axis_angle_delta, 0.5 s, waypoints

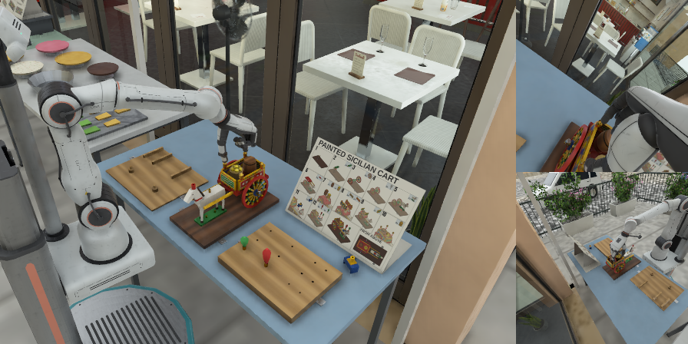R 565 -27 184, 2 1 -100, 99 14 2, 51, tips 21 17 176, 21 116 178, 9 62 105, -14 57 94, -30 56 85. Base. Camera -170 -1114 1048, 50 64 -59, 80 -59 3

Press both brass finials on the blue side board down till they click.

position: -0.4 0.4 -2.3; rotation: 0.02 0.94 0.33 0.1; gripper: 5.1; thumb: 0.1 0.0 0.1; index: 0.0 0.1 0.0; middle: 0.0 0.0 0.0; ring: 0.0 0.0 0.0; little: 0.0 0.0 0.0
